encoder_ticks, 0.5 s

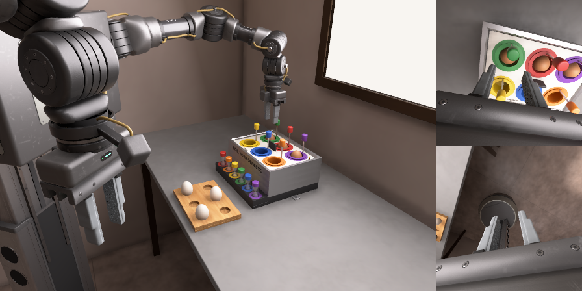R joints 134 43 -125 129 -68 22 -4, 419 -300 1186, 0 0 -100, -9 -100 0, 33. L joints 101 61 -122 69 -71 13 -39, 501 612 1013, 0 0 -100, 68 -74 0, 46. Torso joints 856. Base. Camera 668 -573 1459, -28 86 -43, 95 30 -2
3575,2535,623,3516,1275,2300,2000,33,3197,2744,659,2829,1243,2196,1602,46,856,0,0,2048

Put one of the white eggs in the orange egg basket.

3576,2536,623,3516,1274,2301,1999,33,3243,2783,694,3127,1204,2104,1843,46,855,0,0,2048
